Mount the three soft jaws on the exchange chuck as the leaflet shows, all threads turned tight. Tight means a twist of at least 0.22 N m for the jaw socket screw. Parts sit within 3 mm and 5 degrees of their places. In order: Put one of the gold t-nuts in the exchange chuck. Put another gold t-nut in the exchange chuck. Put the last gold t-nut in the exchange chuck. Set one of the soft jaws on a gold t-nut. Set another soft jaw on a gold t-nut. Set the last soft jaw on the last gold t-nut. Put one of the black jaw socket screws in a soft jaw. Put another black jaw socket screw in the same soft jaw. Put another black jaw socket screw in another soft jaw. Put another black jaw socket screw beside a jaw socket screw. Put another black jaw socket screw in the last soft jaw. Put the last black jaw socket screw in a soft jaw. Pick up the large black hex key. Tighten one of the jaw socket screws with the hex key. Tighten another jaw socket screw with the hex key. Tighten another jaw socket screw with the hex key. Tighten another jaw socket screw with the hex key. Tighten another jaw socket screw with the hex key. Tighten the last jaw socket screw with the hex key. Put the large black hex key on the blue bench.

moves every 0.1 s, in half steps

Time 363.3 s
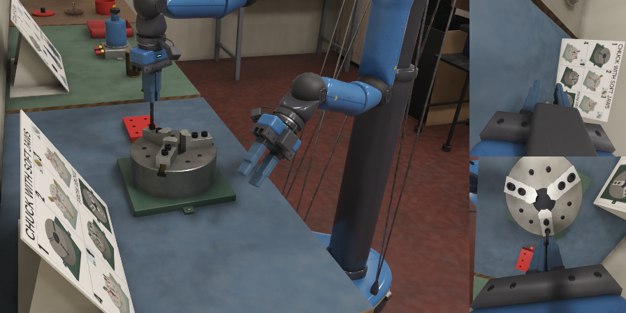C529 R457619530500600500433500425008e509560590 L515631463448564444433428480030e598612553

R500498500498562500500
R500494500500522500500
R500490500
R500486500500492500500
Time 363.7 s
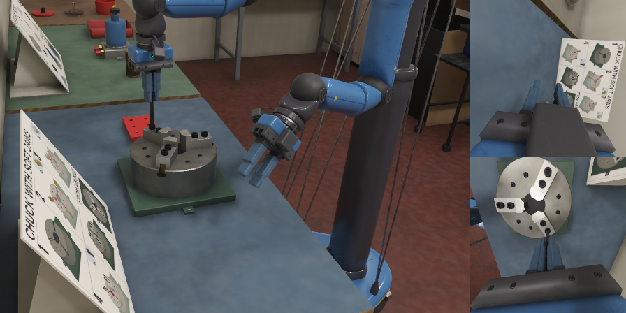C529 R456619530500600500415500447008e509560590 L515631462448564444433428480030e598612553

R502490500498454500500
R502496502500414500500
R502500502500396500500
R502500502500392500500
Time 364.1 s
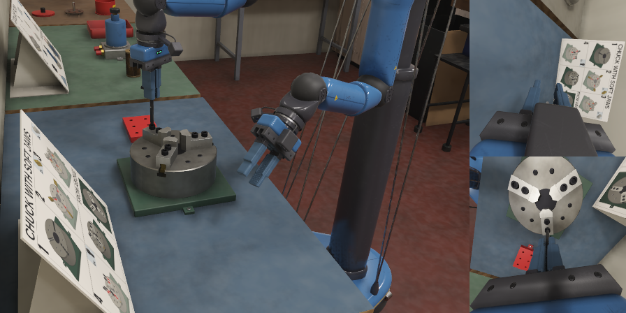C529 R457617530500600500447500415008e509561591 L515631462448564444433428480030e598612553

R502500502500392500500
R502498502500392500500
R502498502500392500500
R500498504500392500500
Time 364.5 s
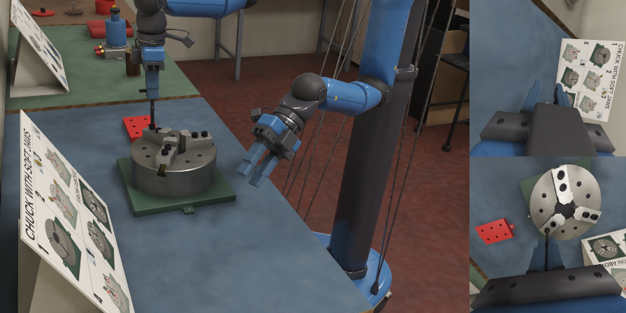C529 R457617531500600500536500407008e510562591 L515631462448564444433428480030e598612553

R499500504500392502500
R498500502500392502500
R500500502502392500500
R500498502502392500500
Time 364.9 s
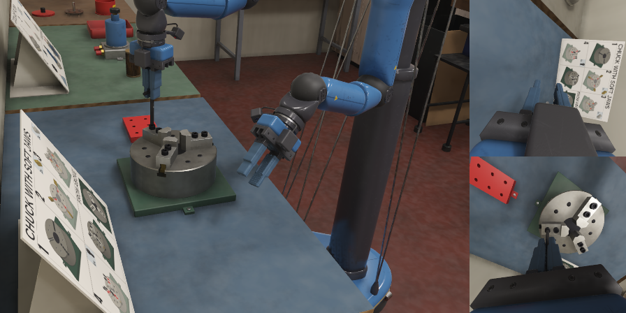C529 R457618531500600500589500454008e510562591 L515631462448564444433428480030e598612553

R498498500500392500500
R498498500500392500500
R498498502500392500500
R498500502500392500500
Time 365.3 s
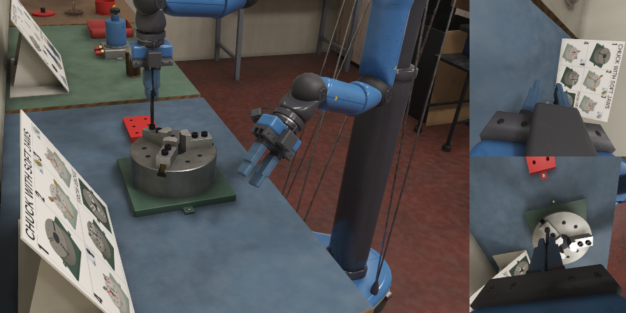C529 R456617531500600500590500544008e509561591 L515631462448564444433428480030e598612553

R498500500500392500500
R498498498500392500500
R500498498500392500500
R500498498498398500500
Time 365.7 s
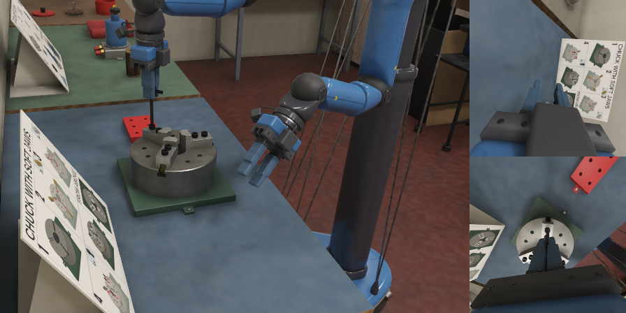C529 R456618531500600500528500596008e509561591 L515631462448564444433428480030e598612553

R500500500498428500500
R500502500500462500500
R500502500500484500500
R500504500
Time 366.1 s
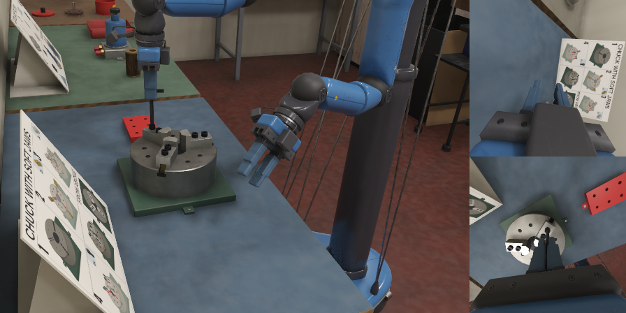C529 R456618531500600500493500600008e509561591 L515631462448564444433428480030e598612553

R500506500
R500506500
hold
hold
